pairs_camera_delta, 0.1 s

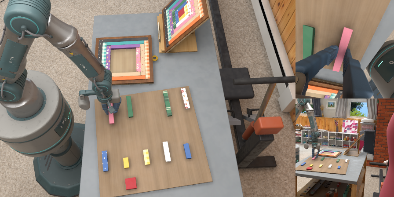R -181 55 1273, -3 49 87, -99 11 -9, 20. Base. Camera 1163, -4 -48 -88

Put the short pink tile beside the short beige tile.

position x=+0 y=-20 z=-13 rotation rx=+0.2 ry=+1.9 rz=+3.5 grip=-6
